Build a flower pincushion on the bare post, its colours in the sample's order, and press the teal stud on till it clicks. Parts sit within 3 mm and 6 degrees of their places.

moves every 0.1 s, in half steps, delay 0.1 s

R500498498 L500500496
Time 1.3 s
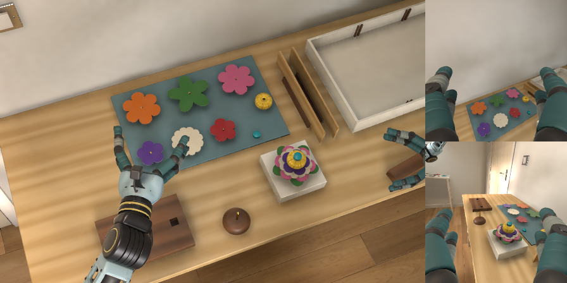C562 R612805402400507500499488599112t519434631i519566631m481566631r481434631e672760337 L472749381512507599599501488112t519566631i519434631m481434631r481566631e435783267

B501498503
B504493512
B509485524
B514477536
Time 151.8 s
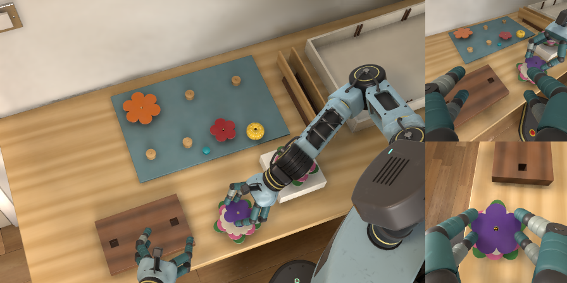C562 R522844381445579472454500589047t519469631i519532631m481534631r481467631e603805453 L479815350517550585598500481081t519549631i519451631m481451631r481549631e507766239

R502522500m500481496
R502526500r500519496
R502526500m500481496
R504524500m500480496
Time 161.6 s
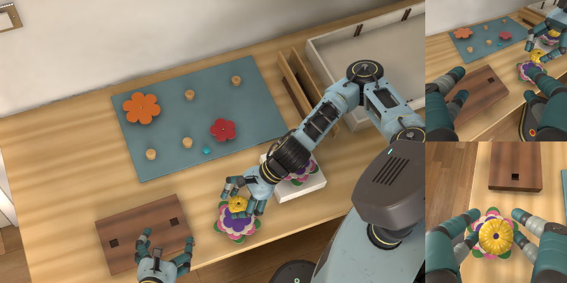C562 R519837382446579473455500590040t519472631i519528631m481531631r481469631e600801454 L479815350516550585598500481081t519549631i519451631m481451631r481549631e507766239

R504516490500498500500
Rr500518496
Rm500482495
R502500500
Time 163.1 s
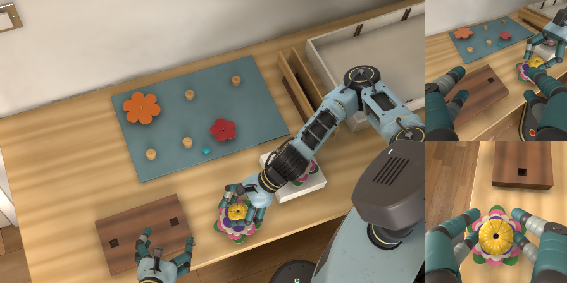C562 R519843380446579473455500589040t519472631i519528631m481530631r481469631e600805452 L479815350517550585598500481081t519549631i519451631m481451631r481549631e507766239

R502534500
R504526500r500525493
Rm500476493
hold
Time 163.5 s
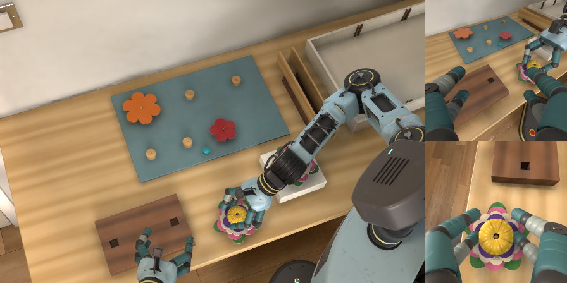C562 R519848380446579472454500589040t519472631i519528631m481530631r481470631e601807451 L479815350517550585598500481081t519549631i519451631m481451631r481549631e507766239

Rm500475493r500526493
hold
R502500500
Rm500474492r500527492
Rt500487500i500513500m500487496r500514496
Rt500483500i500517500m500493498r500508498
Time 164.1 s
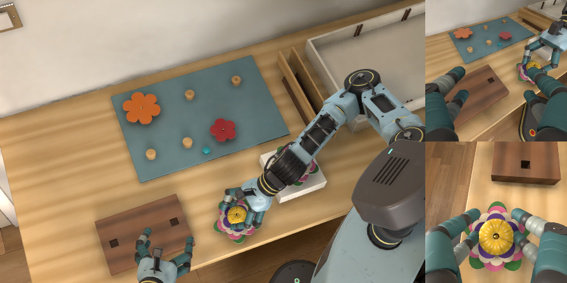C562 R519849380446579473455500589040t519472631i519528631m481530631r481470631e601807451 L479815350517550585598500481081t519549631i519451631m481451631r481549631e507766239

Rm500496499r500505499
Rm500498500r500502499
Rm500501500r500500499
Rm500502500r500497500
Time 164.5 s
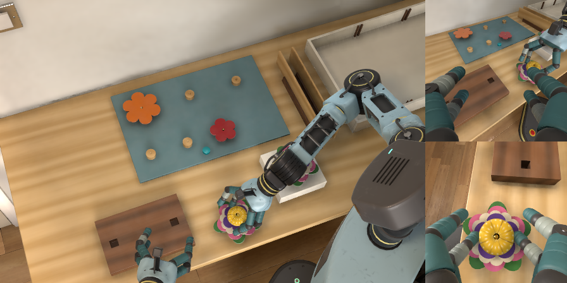C562 R519849380446579473455500589072t519455631i519544631m481532631r481469631e601807451 L479815350517550585598500481081t519549631i519451631m481451631r481549631e507766239

Rm500504500r500495500
Rm500506500r500493500
Rm500510500r500490500
Rm500509500r500491500
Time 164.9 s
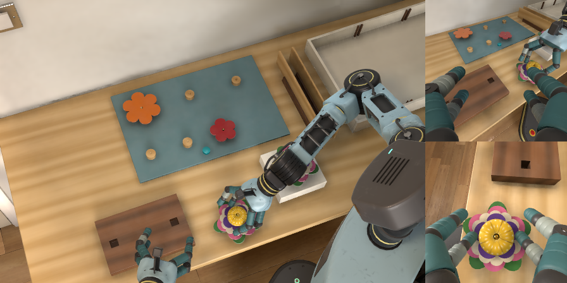C562 R519849380446579472455500589073t519455631i519544631m481537631r481463631e601807451 L479815350517550585598500481081t519549631i519451631m481451631r481549631e507766239

hold
Rr500496500
Rm500502500
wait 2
R502478502t500512500i500487500m500488500r500513500
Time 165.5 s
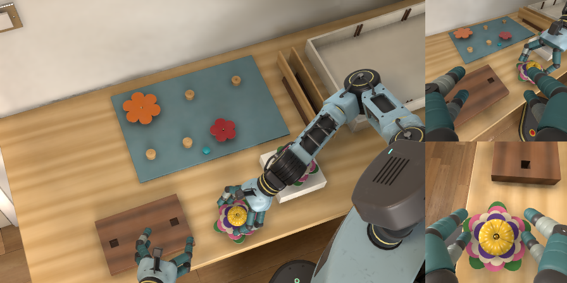C562 R519849380446579473455500589073t519455631i519545631m481545631r481455631e601807451 L479815350517550585598500481081t519549631i519451631m481451631r481549631e507766239

R500456506500502500500
R490438528500508500500t500512500i500487500m500488500r500512500
R478432554500516500500t500512500i500488500m500488500r500512500e500460520
R468450582500528498500t500503500i500495500m500495500r500505500e506462518
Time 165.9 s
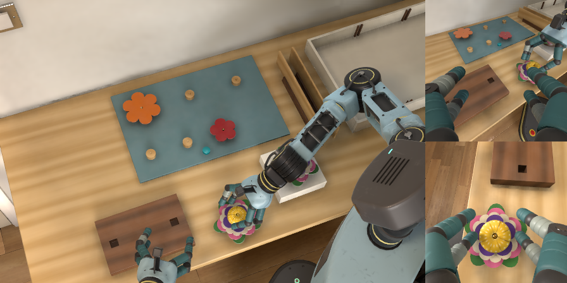C562 R519844381446579473456500590051t519467631i519533631m481534631r481466631e601805452 L479815350517550585598500481081t519549631i519451631m481451631r481549631e507766239

R462470600500540496500t500512497i500482495m500481495r500519495e508470514
R460490604500548496500t500502499i500497499m500496499r500503499
R460502602500550496500t500512497i500484495m500483495r500516495
R462506598500552496500t500498502i500503502m500502502r500497502
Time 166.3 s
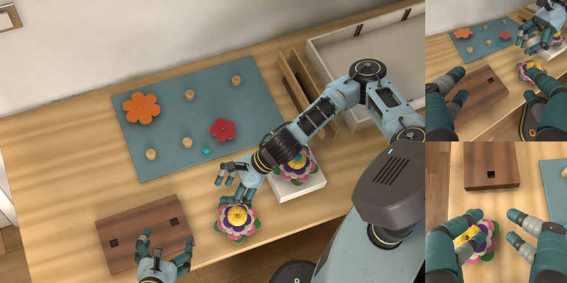C562 R513838395443581483473501596027t519477630i519520629m481521629r481480629e602800454 L479815350516550585598500481081t519549631i519451631m481451631r481549631e507766239

R464508596502552496500t500505500i500492499m500492499r500508499
R464510594502552496500t500496502i500508503m500508503r500493503
R464512596502552496500t500497501i500506502
R464516600502552496500e478500494
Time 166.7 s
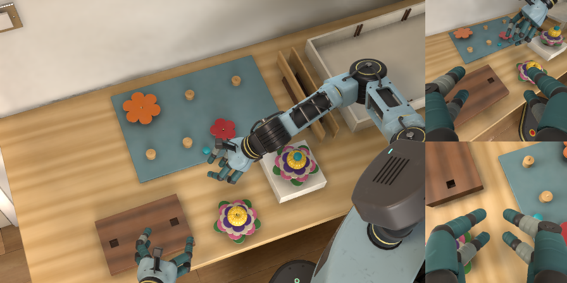C562 R506839411443582499500501600021t519480630i519517629m481517630r481483629e601800454 L479815350516550585598500481081t519549631i519451631m481451631r481549631e507766239

R462522602502550496500e476500494
R466530596502542496500
R470536582500534498500
R480538558
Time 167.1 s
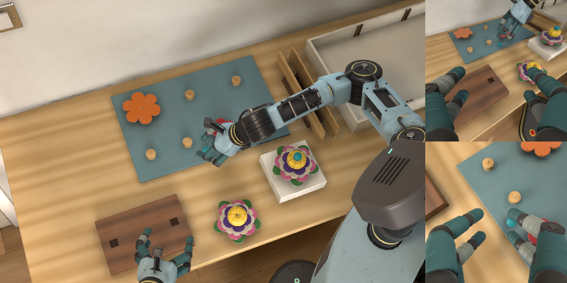C562 R500843427447584514526501597031t519476631i519523631m481524631r481477631e598800453 L479815350516550585598500481081t519549631i519451631m481451631r481549631e507766239

R488538536
R494526518502504500500
hold
R502506502
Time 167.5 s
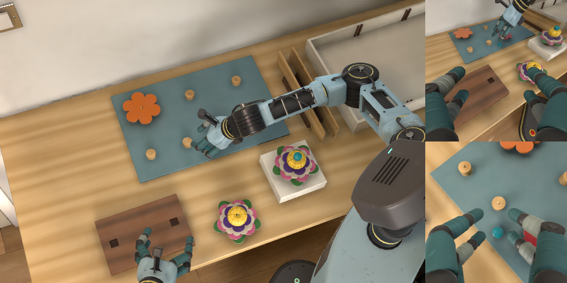C562 R497848435449584518535501594031t519476631i519524631m481524631r481477631e597802452 L479815350516550585598500481081t519549631i519451631m481451631r481549631e507766239

hold
hold
R502500500
R502502500
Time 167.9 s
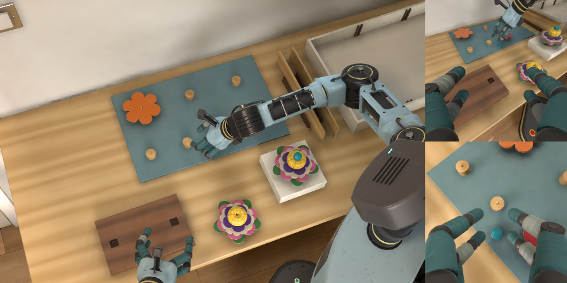C562 R497849435449584519535500594031t519476631i519524631m481524631r481477631e597803452 L479815350517550585598500481081t519549631i519451631m481451631r481549631e507766239

R502514500
R504528500
R504538502
R504540502
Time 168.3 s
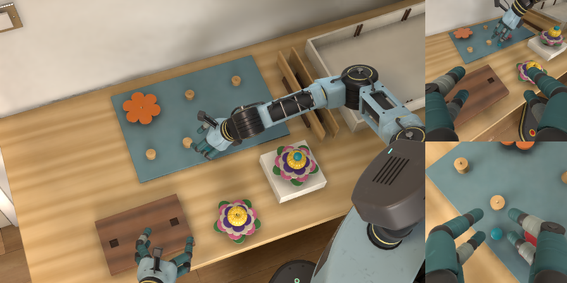C562 R497852435449584519535500594031t519476631i519524631m481524631r481477631e597803452 L479815350517550585598500481081t519549631i519451631m481451631r481549631e507766239

R504534500
R504526500
R502514500
hold
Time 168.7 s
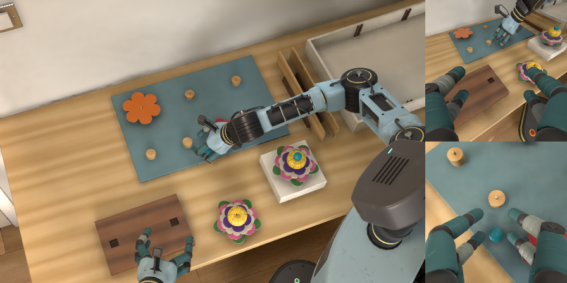C562 R498857435449584519535500594031t519476631i519524631m481524631r481477631e597805451 L479815350517550585598500481081t519549631i519451631m481451631r481549631e507766239

hold
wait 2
Rt500506500i500495500m500494500r500505500
hold
Rt500506500i500495500m500494500r500505500
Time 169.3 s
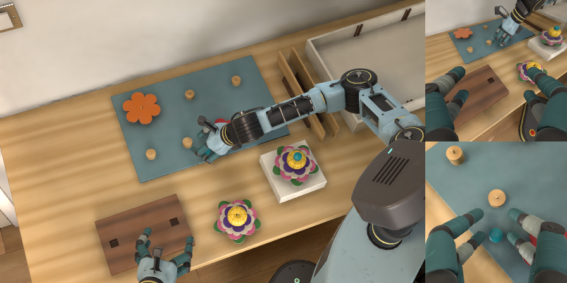C562 R498858435449584519535500594030t519477631i519523631m481523631r481477631e598806451 L479815350517550585598500481081t519549631i519451631m481451631r481549631e507766239

Rt500506500i500495500m500494500r500505500
Rt500506500i500495500m500494500r500505500
Rt500506500i500495500m500494500r500505500
Rt500506500i500495500m500494500r500505500
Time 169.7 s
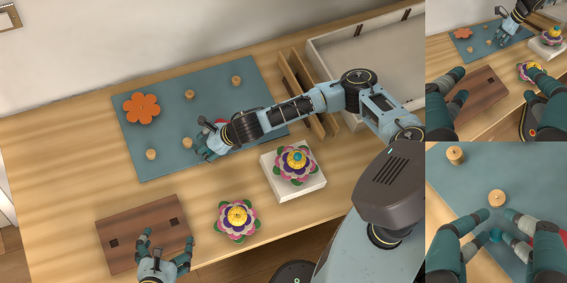C562 R498858435449584519535500594015t519485631i519517631m481516631r481483631e598806451 L479815350517550585598500481081t519549631i519451631m481451631r481549631e507766239

Rt500506500i500495500m500499499r500500499
Rt500506500i500495500m500500499r500500499
Rt500505500i500495500
Ri500495500
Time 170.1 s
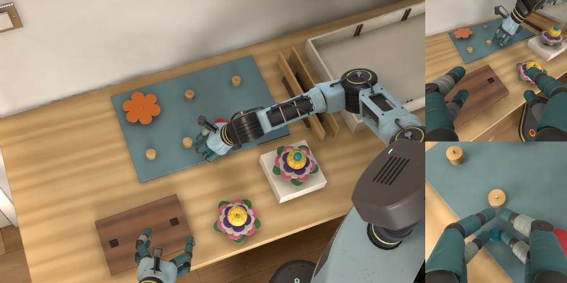C562 R498858435449584519535500594002t519493631i519511631m481515632r481484631e598806451 L479815350517550585598500481081t519549631i519451631m481451631r481549631e507766239

Ri500495500
Rt500504498i500496498m500495498r500504499
Rt500507497i500492496m500490497r500509497
Ri500492496m500490497r500509497
hold
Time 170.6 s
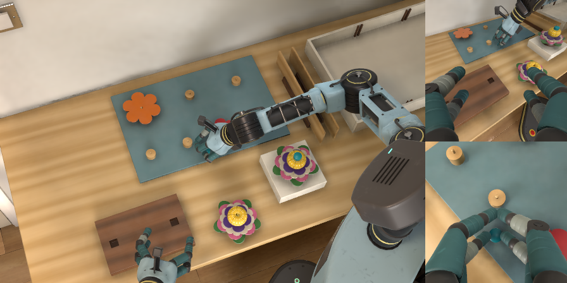C562 R498858435449584519535500594000t519496631i519508631m481513631r481485631e598806451 L479815350517550585598500481081t519549631i519451631m481451631r481549631e507766239

Rr500506498
Rt500507497i500490496m500494498r500506498
Rt500508496i500489495m500493497r500508497
R502498500t500509496i500488494m500491496r500509497
R502492500t500509495i500486493m500490495r500510496
R502480500t500510495i500485493m500489495r500512495
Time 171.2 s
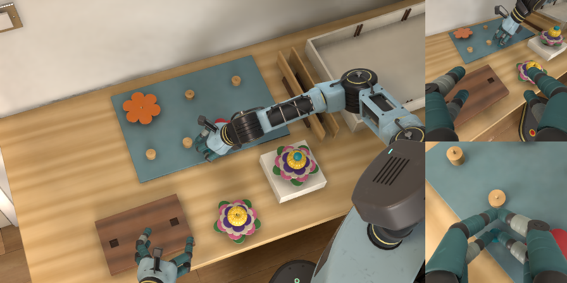C562 R498857435449584519535500594000t519497631i519508631m481509630r481488630e597806451 L479815350517550585598500481081t519549631i519451631m481451631r481549631e507766239

R502466500t500511494i500484492m500488494r500513494e498482508
R502458500t500511494i500483491m500486494r500514494
R502458500t500512494i500482490m500485493r500515493
R502466500t500513493i500480489m500484492r500517492
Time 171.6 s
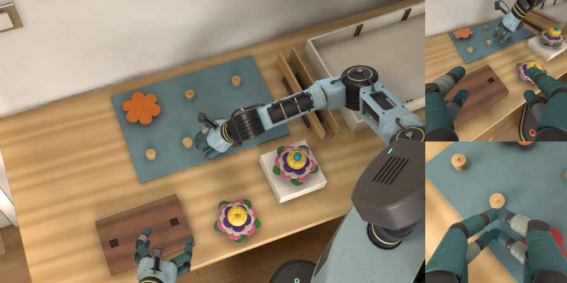C562 R498853435449584519535500594000t519497631i519508631m481509630r481488630e597804452 L479815350517550585598500481081t519549631i519451631m481451631r481549631e507766239

Ri500479489m500483491r500518492
Rt500514492i500478488m500482490r500519491
Rt500515492i500477487m500480490r500520490
Rt500516491i500476486m500479488r500521489
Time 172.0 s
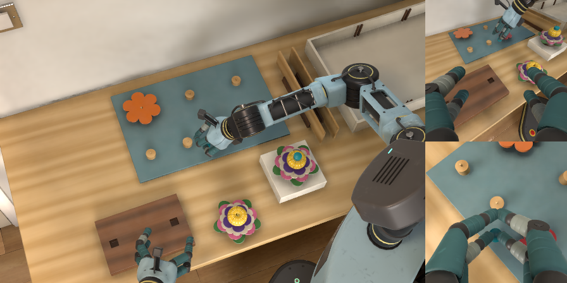C562 R497849435449584519535500594000t519497630i519507631m481509630r481489630e597802452 L479815350517550585598500481081t519549631i519451631m481451631r481549631e507766239

Ri500475485m500478488r500522488
Rt500517490i500474484m500477487r500523487
R504488496500498500500i500473483m500476485r500524486
R506470492500492500500t500518489i500472482m500475485r500525485
R510446478500484500500t500519488i500471481m500474484r500526484
R518428460500474500500t500520488i500470480m500473483r500527484
